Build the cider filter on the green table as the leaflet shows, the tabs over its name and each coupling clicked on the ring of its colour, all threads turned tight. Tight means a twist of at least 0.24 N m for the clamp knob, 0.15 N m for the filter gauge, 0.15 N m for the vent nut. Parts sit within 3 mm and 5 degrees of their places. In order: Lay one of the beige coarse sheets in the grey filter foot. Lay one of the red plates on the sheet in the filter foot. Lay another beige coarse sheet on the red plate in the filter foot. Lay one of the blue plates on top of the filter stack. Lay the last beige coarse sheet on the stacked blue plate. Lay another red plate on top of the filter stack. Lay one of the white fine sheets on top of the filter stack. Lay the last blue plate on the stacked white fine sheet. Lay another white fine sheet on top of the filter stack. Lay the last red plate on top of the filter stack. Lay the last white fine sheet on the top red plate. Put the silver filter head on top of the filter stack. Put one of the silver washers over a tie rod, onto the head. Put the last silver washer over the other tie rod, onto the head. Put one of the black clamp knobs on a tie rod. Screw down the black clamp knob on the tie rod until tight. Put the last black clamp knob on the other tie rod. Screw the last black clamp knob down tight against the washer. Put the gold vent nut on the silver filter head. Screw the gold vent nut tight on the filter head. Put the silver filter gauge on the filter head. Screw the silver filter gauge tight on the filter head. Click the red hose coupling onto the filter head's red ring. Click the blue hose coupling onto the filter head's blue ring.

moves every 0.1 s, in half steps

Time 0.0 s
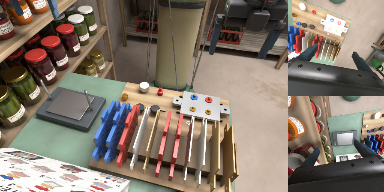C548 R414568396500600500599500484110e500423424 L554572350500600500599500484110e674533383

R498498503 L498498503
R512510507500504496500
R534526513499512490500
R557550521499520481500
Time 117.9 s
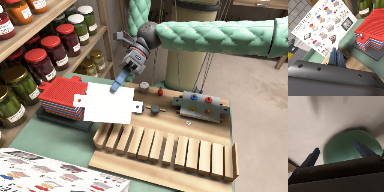C548 R471813490545587521490482598110e485645483 L468607354444540428471572563003e614553353

L383504571440528484500
L383504571440526484500
L386506571439522481500
L390504571439518481500
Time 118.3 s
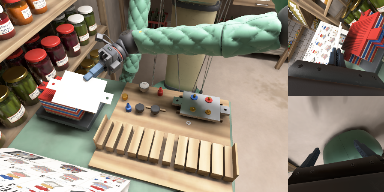C548 R471813490545587520490482598110e485645483 L444609368434517427491595530003e585552356

L401506565443514486500
L433514545461510492500e406498532
L468522523480504495500
L492516507492502498500
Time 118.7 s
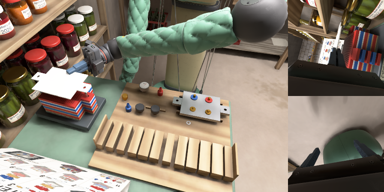C548 R471813489545587520490482598110e485645483 L428612377429500429499600501003e564552362

L501506503
hold
hold
hold
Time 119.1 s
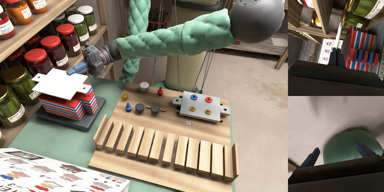C548 R471813490545587520490482598110e485645483 L428613377429500430500600500003e563552363

hold
L504496500
L507496500
hold
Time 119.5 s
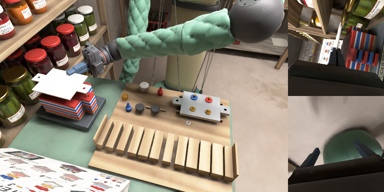C548 R471813490545587520490482598110e485645483 L428613377429500430500600500003e564552362

hold
hold
hold
L503502502
L503506502498498499500
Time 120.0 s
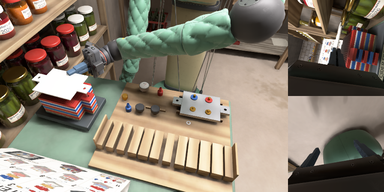C548 R471813490545587520490482598110e485645483 L428613377429500430500600500003e564552362

L503508502
L503508502
L503508502
L503508502
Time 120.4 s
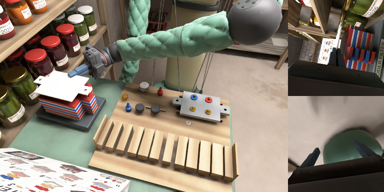C548 R471813490545587520490482598110e485645483 L429616377429500429500600500003e563554363

L502508501
L502508501
hold
hold
